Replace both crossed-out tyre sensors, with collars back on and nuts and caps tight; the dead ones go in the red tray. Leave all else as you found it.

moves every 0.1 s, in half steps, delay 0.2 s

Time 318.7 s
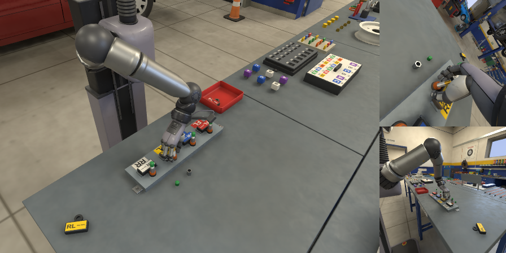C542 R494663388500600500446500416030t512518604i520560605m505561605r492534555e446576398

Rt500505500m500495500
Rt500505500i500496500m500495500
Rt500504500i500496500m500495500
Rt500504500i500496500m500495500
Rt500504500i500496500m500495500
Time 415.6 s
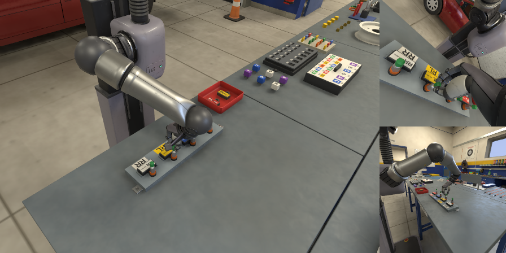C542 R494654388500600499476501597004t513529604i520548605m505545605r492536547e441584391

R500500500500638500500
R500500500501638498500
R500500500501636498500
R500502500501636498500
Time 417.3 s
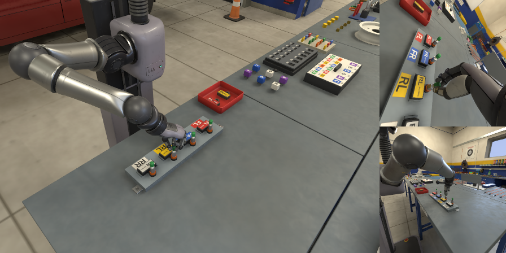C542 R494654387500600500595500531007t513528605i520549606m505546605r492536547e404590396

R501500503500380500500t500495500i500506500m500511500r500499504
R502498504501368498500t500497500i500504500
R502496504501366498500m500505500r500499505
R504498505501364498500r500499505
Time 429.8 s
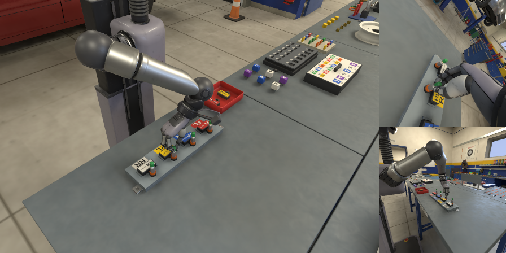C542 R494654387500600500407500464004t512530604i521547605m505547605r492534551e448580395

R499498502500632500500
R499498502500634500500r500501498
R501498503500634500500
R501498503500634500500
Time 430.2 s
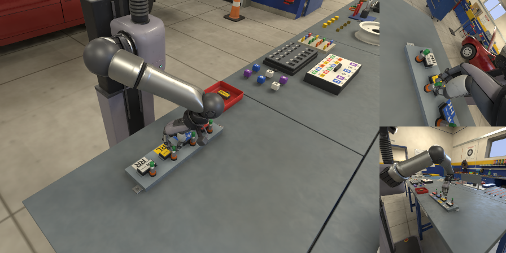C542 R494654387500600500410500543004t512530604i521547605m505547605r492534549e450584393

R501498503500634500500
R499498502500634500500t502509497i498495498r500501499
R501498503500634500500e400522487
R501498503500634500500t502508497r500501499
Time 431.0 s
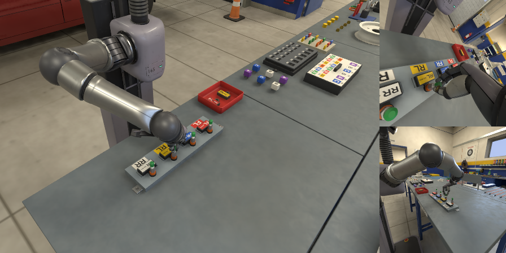C542 R494654387500600500548501588005t513530604i520548605m505547605r492536547e420588391

R502498504501626498500m500496498
R504498505502588497500
R502498504502546497500
R503498502
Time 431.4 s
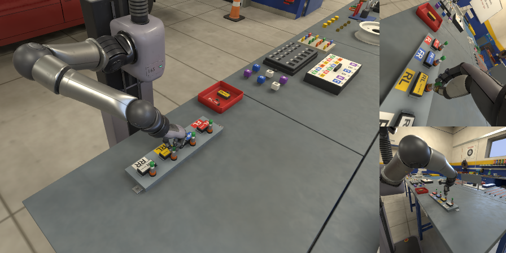C542 R494654387500600500594500533004t513530604i520547605m505547605r492536547e405588397

Rt502506498i499497499m500497499
Rr500500501
Rt501505499m500498499
R502498501499498502500t500502500i500499500m500499500r500500501
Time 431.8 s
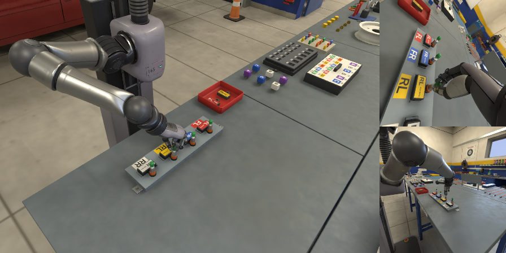C542 R494654388500600500596499527005t513530604i520548605m505547605r491536547e404587397

R502500501499496502500t499500500i500501500m500501500r500500499
R502500501500488500500t500498500i500502500m500502500r500500499
R500500500500476500500t500497500i500503500m500504500
R500500500500442500500t500496500i500504500m500505500
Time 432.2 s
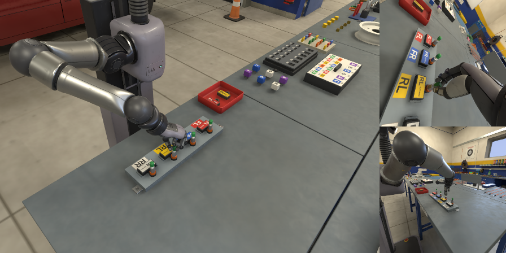C542 R494654388500600500596500529008t512528605i520549606m505548605r491536547e405587397

R499500502499406502500t500494500i500507500m500507500r500499504
R502498501500380500500t500496500i500505500r500498505
R503498502501368498500r500498506
R503498502501366498500r500499505
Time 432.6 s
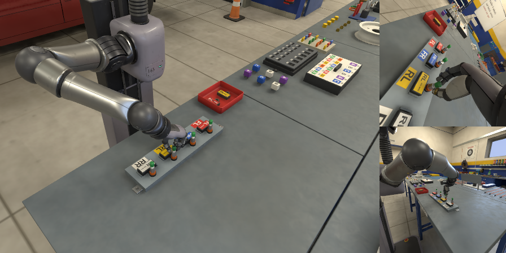C542 R494654387499600499564501576020t512523605i520555606m506555605r492534551e412590392

R502498504501364498500
R502498504500366500500r500500502
R501498503500366500500
R501498503500366500500r500500501
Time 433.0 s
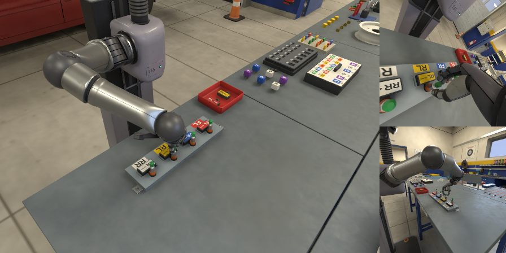C542 R494654387500600500498500600021t512522605i520556606m506556605r492534555e432590389

R501498503500366500500
R501498503500366500500
R501498503499366502500
R501496503499368502500e537464523
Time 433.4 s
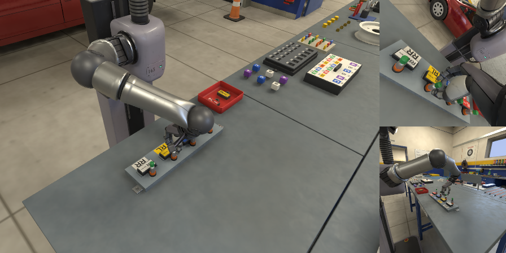C542 R494654387501600500426501567021t512522605i520556606m506556605r492534555e446588390

R501496503499368502500e525446531
R499498502500368500500
R498498503500366500500
R499498502500366500500
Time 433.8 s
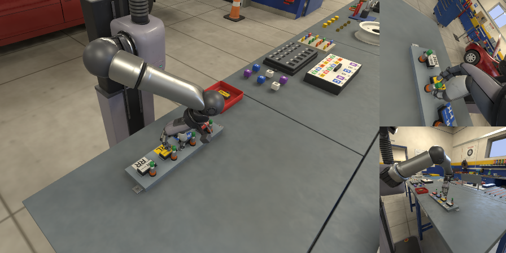C542 R494654387500600500401500483021t512522605i520556606m506556605r492534556e450581395

R501498503500366500500
R501498503500368500500
R501498503500368500500
R501498503499368502500
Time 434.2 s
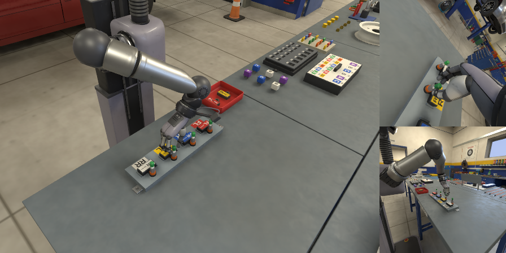C542 R494654387501600500445501417021t512522605i520556606m506556605r492534556e442577395

R501498503500366500500
R502498504500366500500
R502498504498374499500e362566495
R502498504498412499500
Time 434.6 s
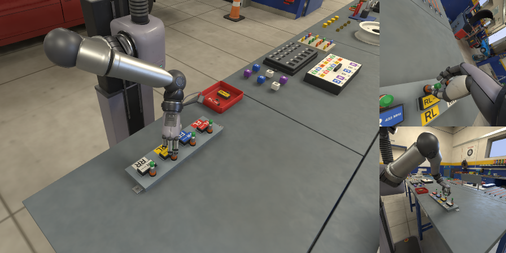C542 R494654387500600501512501401021t512522605i520556606m506556605r492534556e423580394

R501498503497454501500
hold
hold
R502500501500500500500
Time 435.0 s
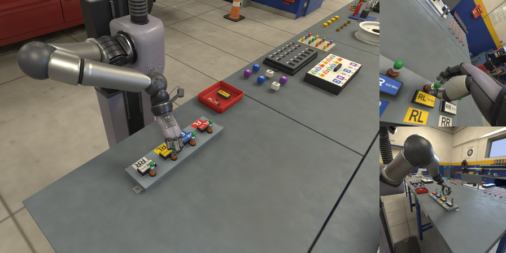C542 R494654388500600500550500413021t512522605i520556606m506556605r492534556e411587394

Rt500505500i500495500m500496501
R500498500500502500500t500506500i500494500
Rt500506500i500494500m500495500
R502498501500504500500t500506500i500494500m500494500
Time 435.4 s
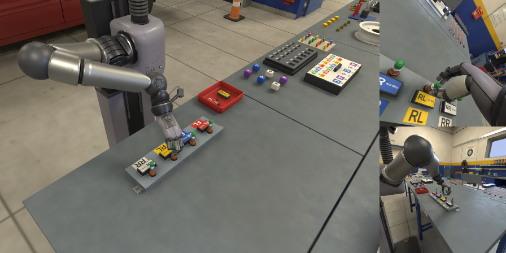C542 R494654387500600500549500413013t512526605i520551606m506553606r492534556e411587394

R501500503500504500500t500506500i500494500m500494500
R501500503500504500500t500502500i500493500m500494500
R501500503500506500500t501504499i499497499m500498499
R502500501500508500500t501510497i498497498m500498498r500500499
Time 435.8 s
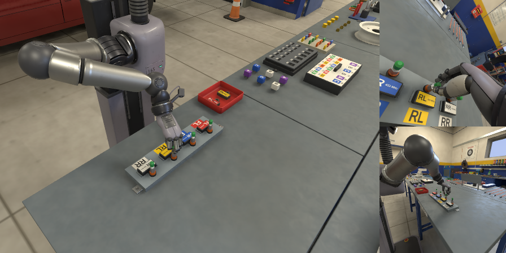C542 R494654388500600500547500412007t512528606i521547607m506548606r492534556e411587394

R502500501500516500500t501514495i498495497m499496497r500500497
R500500500500552500500t501512496i499497498m499496498
R500500500500592500500t502509497i500498498m500497499
R502500501500620500500i500499498r500500498
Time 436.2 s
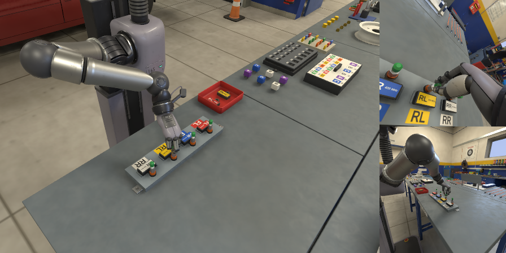C542 R494654387500600500536500407004t511530605i520545606m505548605r492534553e415584394

R503500502499630502500t503509497i499498498r500500498
R501500503499634502500t503510497m500496498r500500498e613486505
R501498503499634502500t503511497i499495498r500500498
R501498503500634500500i499494498m499495498r500500498
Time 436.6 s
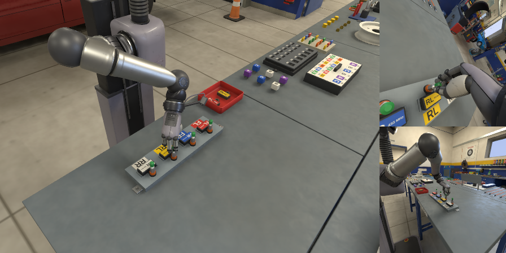C542 R494654387500600500453500412005t512530604i520547606m506548605r492534551e436577395

R501500503500634500500r500501498
R501500503500634500500r500501498
R501500503499634502500
R501498503499632502500
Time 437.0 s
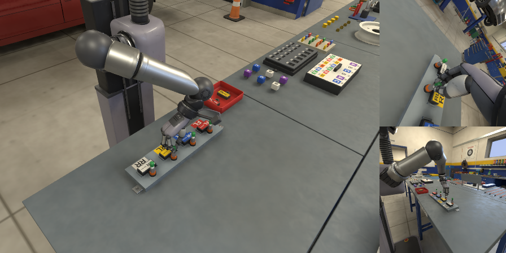C542 R494654387500600501404500474004t512531605i521547606m505548605r492535548e448580395

R501498503499632502500r500501499
R499498502500634500500
R499498502500634500500
R499498502500634500500
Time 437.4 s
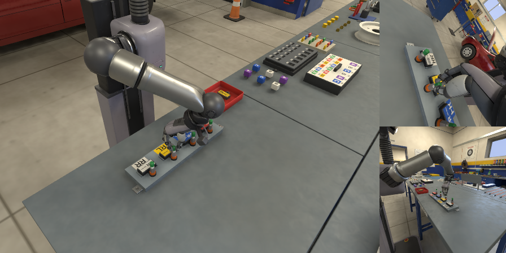C542 R494654388500600500410500543004t512531605i521547606m505548605r492536547e450584393

R501498503500634500500
R501498503500634500500e415518483
R501498503500634500500
R501498503500634500500e390520495
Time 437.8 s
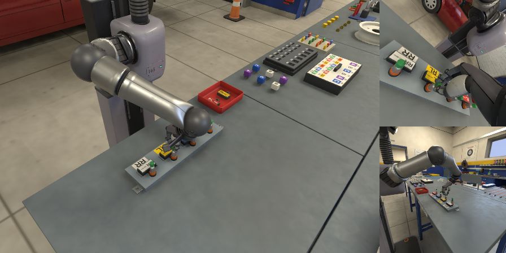C542 R494654387500600500469500595004t512531605i521547606m505548605r492536547e439586391

R501498503500634500500
R501498503500634500500
R501498503500632500500
R501500503501634498500e396510531
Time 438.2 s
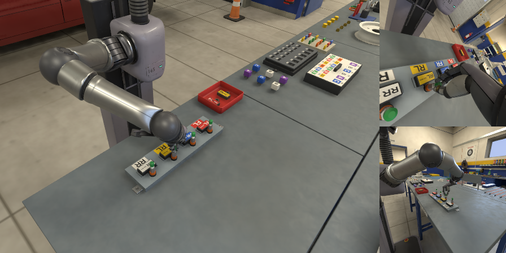C542 R494654387500600499548501588004t512531605i521547606m505548605r492536547e420588391

R502498504501626498500
R504498505502588497500e446496526
R505498503502546497500
hold
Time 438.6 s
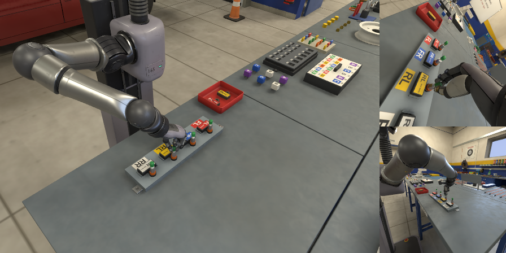C542 R494654388500600499594500533003t511531604i521546606m505548606r492536547e405588397

hold
R502498501
Rt504507498i498496498m500496498
R502498501500498500500t501502499i499499499m500499499
R502498501499494502500t500499500i500501500m500501500
R502498501499488502500t500498500i501502500m500502500
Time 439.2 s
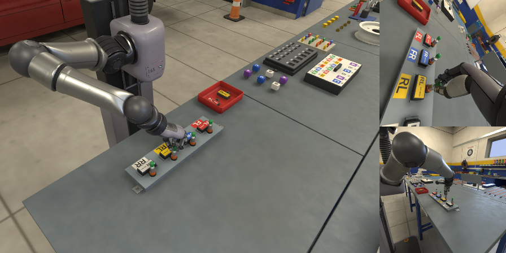C542 R494654388501600500596499527004t511531604i520546605m505549606r492536547e404588397

R502498501500478500500t501497500i500503500m500503500
R500500500500450500500t501496500i500504500m500504500
R499500502500422500500t501493500i500509500m500506500r500499504
R502500501500400500500t501495500i500507500
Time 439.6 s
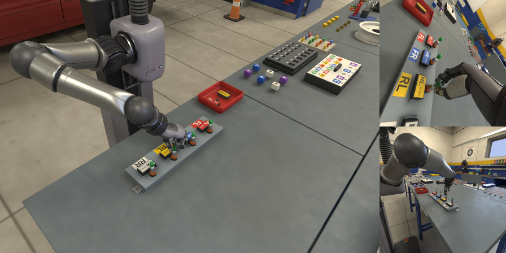C542 R494654388500600500593500536009t510528605i521549605m505551606r492536547e406590396

R503498502500392500500t501497500r500499505
R503498502500390500500t501499500r500499504
R502498504500396500500t501500500i499500500r500499504
R501498503501428498500
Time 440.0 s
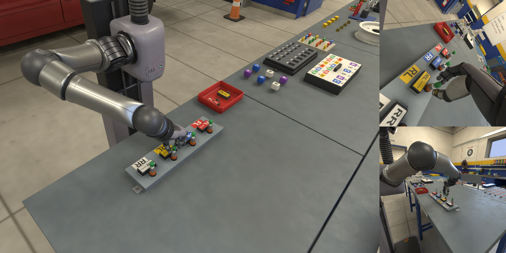C542 R494654387500600500551500586021t512523605i521556605m505557606r492534552e418590391

R501498503
R499498502500488500500
hold
hold
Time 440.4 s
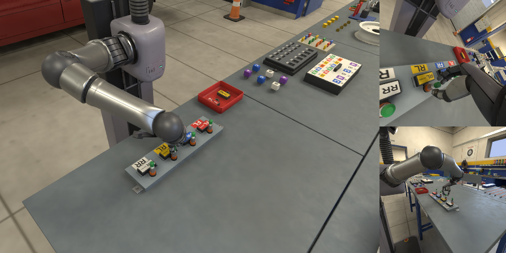C542 R494654387500600500522500598021t512522605i520556605m505557606r492534555e426590389

R501498503500502500500t500505500i500496500m500495500
R501498503500504500500i500495500m500494500
Rt500505500i500495500m500494499
R501500503500504500500t500505500i500495500m500494499
